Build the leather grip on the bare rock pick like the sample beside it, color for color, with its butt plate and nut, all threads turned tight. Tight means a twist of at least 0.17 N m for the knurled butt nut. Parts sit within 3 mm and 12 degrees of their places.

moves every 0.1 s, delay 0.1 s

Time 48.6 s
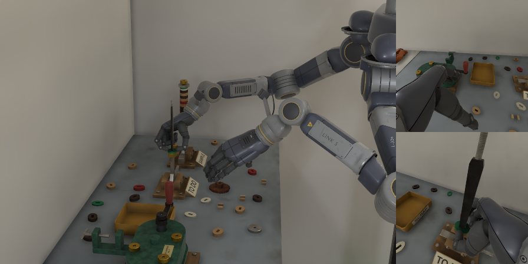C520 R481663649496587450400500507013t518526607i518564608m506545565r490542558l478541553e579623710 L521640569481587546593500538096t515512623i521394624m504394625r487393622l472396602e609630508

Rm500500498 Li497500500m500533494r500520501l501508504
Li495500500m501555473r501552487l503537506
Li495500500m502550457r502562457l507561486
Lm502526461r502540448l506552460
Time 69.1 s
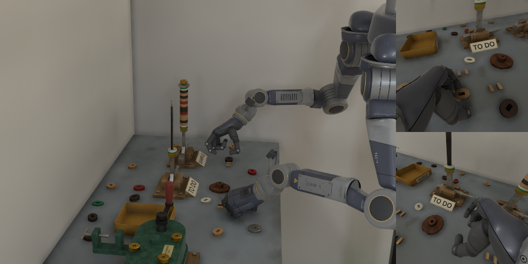C520 R523676673498587450400501504025t516519607i516574607m506544574r490541566l479539559e625639721 L534695613503587550600499496013t517474607i517435608m506457570r490460562l479460556e613648528

Lm500500497r500500497l500500498
hold
L501497500m500500497r500499497l500499498
L501494500
L500488500m500500497l500499498
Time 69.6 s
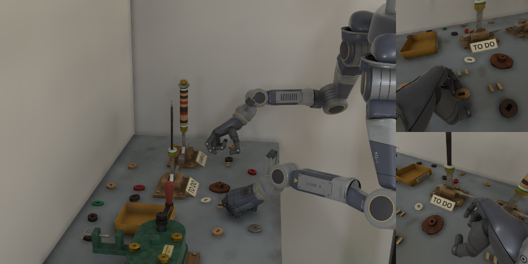C520 R523676673498587450400501504025t516519607i516574607m506544574r490541566l479539559e625639721 L534694613503587550600499496013t517474607i517435608m506456566r490460558l479459553e613648528

L499481500
L496475500m500499498r500499499l500499499
L491469501
L487463502500501501500
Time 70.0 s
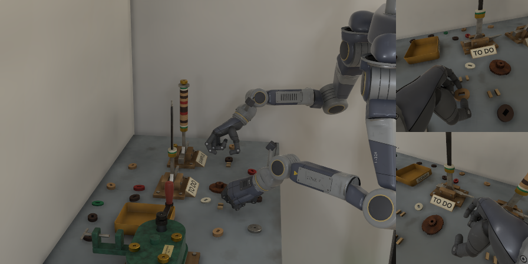C520 R524676673498587450400501504025t516519607i516574607m506544574r490541566l479539559e625639721 L532686613503587550600499496014t517474607i517435608m506456563r490459556l478458551e610648528

L485460502m500499500r499498499
L486458503500502500500
L487457505e466494503
L484458508e457488501
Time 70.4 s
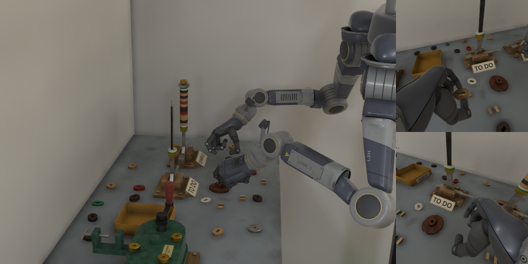C520 R523676673498587450400501504025t516519607i516574607m506544574r490541566l479539559e625639721 L526668614504587550600500494014t517474607i517435608m506455563r490457556l478458551e598648531

L479460512e450484503
L473462518501498501500e446479507
L469463521501497501500e445474511
L469463522500497500500e448471515
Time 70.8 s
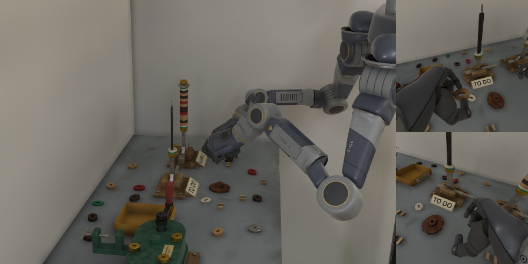C520 R523676673498587450400501504025t516519607i516574607m506544574r490541566l479539559e625639721 L515651621503587550600500495014t517474607i517435608m506455563r490457556l478458551e575639534

L469463522500497500500e453469519
L469463522500497501500e459468521
L469464522500497501500e464468522
L469464522501497501500e468468524
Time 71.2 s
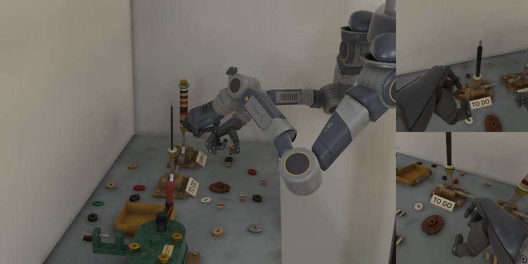C520 R523676673498587450400501504025t516519607i516574607m506544574r490541566l479539559e625639721 L501635631501587549600500499014t517474607i517435608m506455563r490457556l478458551e556624543

L469464521e472468525
L472468518500498501500e478471524
L477473515500497501500e484475522
L485481510e490482515
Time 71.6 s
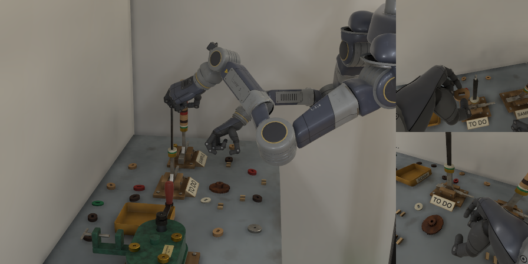C520 R523676673498587450400501504025t516519607i516574607m506544574r490541566l479539559e626639721 L487620640499587550600500503014t517474607i517435608m506455563r490457556l478458551e546611554

L492488505
L497494501
L500498500
hold
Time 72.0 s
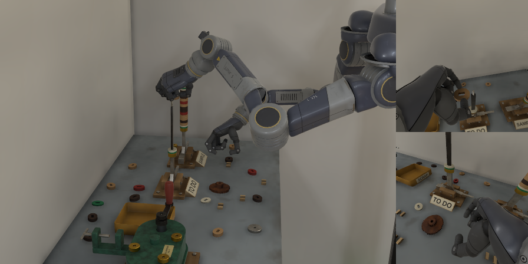C520 R523676673498587450400501504025t516519607i516574607m506544574r490541566l479539559e626639721 L484616643498587550600500504014t517474607i517435608m506455563r490457556l478458551e545608556

hold
L500500501
L499500504500499500500
L498500509500498500500
L497500513500498500500
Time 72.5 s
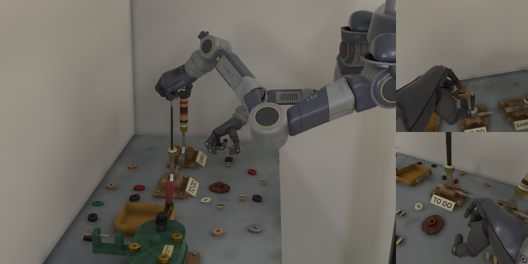C520 R523676673498587450400501504025t516519607i516574607m506544574r490541566l479539559e626639721 L483616644497587550600500505014t517474607i517435608m506455563r490457556l478458551e544608558

L497502514501498500500
L497504512501498500500
L498507506
L500509502500499500500
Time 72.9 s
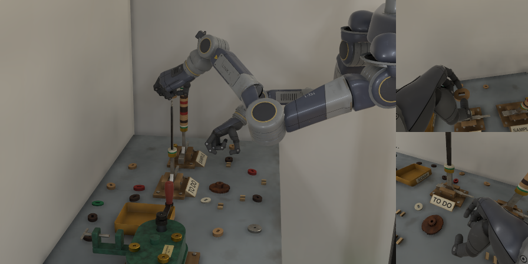C520 R523676673498587450400501504025t516519607i516574607m506544574r490541566l479539559e626639721 L481617650496586550600500508014t517474607i517435608m506455563r490457556l478458551e544607562

L501512500
L501512499
L501512499
L501513499
